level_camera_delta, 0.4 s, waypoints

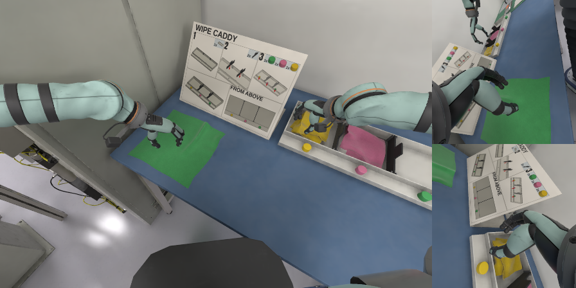R 272 443 386, 0 100 5, -25 -4 97, 43, tips 13 12 105, 20 67 105, 5 68 105. L -135 449 314, 0 100 0, -97 0 -24, 44, tips 12 -11 104, 20 -67 105, 6 -68 105. Base. Camera 578, 1 82 57, 100 -1 0

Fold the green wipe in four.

R402498494495467498502t500499500i500501500m500500500 L486509501500527500501t500501500i500500500m500500500
